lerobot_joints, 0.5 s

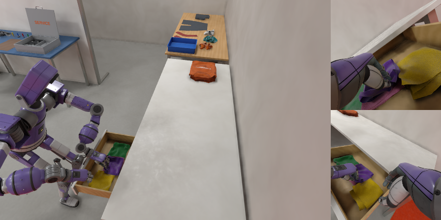R joints 116 78 -94 113 -87 45 -166, 482 -249 898, -14 23 -96, 92 40 -4, 30, tips 15 24 124, 21 69 125, 4 69 125, -13 70 122. L joints 96 11 -114 99 5 -85 113, 495 -55 722, 31 0 -95, -95 0 -31, 0, tips 15 -40 125, 22 -52 126, 3 -48 126, -13 -47 122. Torso joints 372. Base. Camera 1045 -749 1956, -13 74 -66, 98 19 2
{"right_j1.pos": 116.0, "right_j2.pos": 77.8, "right_j3.pos": -94.1, "right_j4.pos": 113.0, "right_j5.pos": -86.8, "right_j6.pos": 45.5, "right_j7.pos": -165.7, "right_grip.pos": 31, "right_thumb_x.pos": 14.9, "right_thumb_y.pos": 24.4, "right_thumb_z.pos": 124.1, "right_index_x.pos": 20.9, "right_index_y.pos": 69.4, "right_index_z.pos": 125.1, "right_middle_x.pos": 4.1, "right_middle_y.pos": 69.3, "right_middle_z.pos": 125.1, "right_ring_x.pos": -12.6, "right_ring_y.pos": 69.6, "right_ring_z.pos": 121.7, "left_j1.pos": 95.9, "left_j2.pos": 10.5, "left_j3.pos": -113.7, "left_j4.pos": 99.1, "left_j5.pos": 5.2, "left_j6.pos": -85.4, "left_j7.pos": 113.0, "left_grip.pos": 0, "left_thumb_x.pos": 15.4, "left_thumb_y.pos": -39.7, "left_thumb_z.pos": 125.3, "left_index_x.pos": 22.3, "left_index_y.pos": -52.4, "left_index_z.pos": 126.2, "left_middle_x.pos": 2.8, "left_middle_y.pos": -47.8, "left_middle_z.pos": 125.9, "left_ring_x.pos": -12.9, "left_ring_y.pos": -46.6, "left_ring_z.pos": 122.0, "t1.pos": 372.4, "forward.pos": 0.0, "left.pos": 0.0, "turn_left.pos": 0.0}

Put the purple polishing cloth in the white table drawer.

{"right_j1.pos": 116.0, "right_j2.pos": 77.8, "right_j3.pos": -94.1, "right_j4.pos": 113.0, "right_j5.pos": -86.8, "right_j6.pos": 45.5, "right_j7.pos": -165.7, "right_grip.pos": 31, "right_thumb_x.pos": 14.8, "right_thumb_y.pos": 23.6, "right_thumb_z.pos": 124.7, "right_index_x.pos": 20.8, "right_index_y.pos": 69.9, "right_index_z.pos": 125.5, "right_middle_x.pos": 4.0, "right_middle_y.pos": 70.1, "right_middle_z.pos": 124.9, "right_ring_x.pos": -12.4, "right_ring_y.pos": 69.3, "right_ring_z.pos": 121.8, "left_j1.pos": 97.3, "left_j2.pos": 10.8, "left_j3.pos": -111.6, "left_j4.pos": 100.1, "left_j5.pos": 7.3, "left_j6.pos": -85.5, "left_j7.pos": 111.2, "left_grip.pos": 0, "left_thumb_x.pos": 19.6, "left_thumb_y.pos": -79.2, "left_thumb_z.pos": 103.8, "left_index_x.pos": 18.4, "left_index_y.pos": -29.5, "left_index_z.pos": 115.1, "left_middle_x.pos": 5.5, "left_middle_y.pos": -35.7, "left_middle_z.pos": 118.9, "left_ring_x.pos": -13.0, "left_ring_y.pos": -46.6, "left_ring_z.pos": 122.0, "t1.pos": 372.4, "forward.pos": -0.1, "left.pos": 0.0, "turn_left.pos": 0.0}
